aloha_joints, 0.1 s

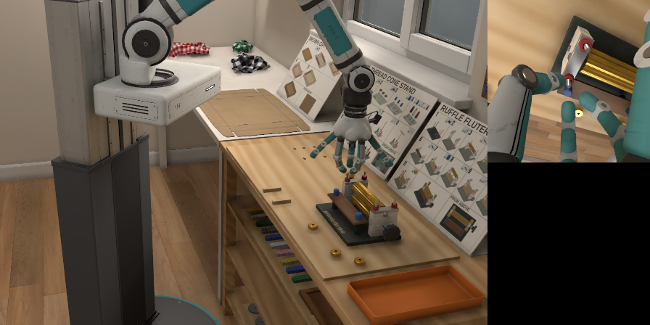R joints -25 45 101 0 34 107, 546 228 142, 0 0 -100, 14 -99 0, 25, tips 0 -21 146, 107 -35 134, 12 17 147, -12 16 146, -104 -34 137. Torso joints 767. Base. Camera 838 -1255 792, -35 85 -40, 92 39 3
[-0.437, 0.779, 1.766, 0.005, 0.597, 1.861, 0.16, 0.000, -0.021, 0.146, 0.107, -0.035, 0.134, 0.012, 0.017, 0.147, -0.012, 0.016, 0.146, -0.104, -0.034, 0.137, 0.767, 0.000, 0.000, 0.000]

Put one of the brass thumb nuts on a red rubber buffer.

[-0.436, 0.762, 1.770, 0.004, 0.614, 1.860, 0.17, 0.000, -0.021, 0.146, 0.112, -0.036, 0.131, 0.012, 0.018, 0.147, -0.012, 0.017, 0.146, -0.112, -0.036, 0.130, 0.766, 0.000, 0.000, 0.000]
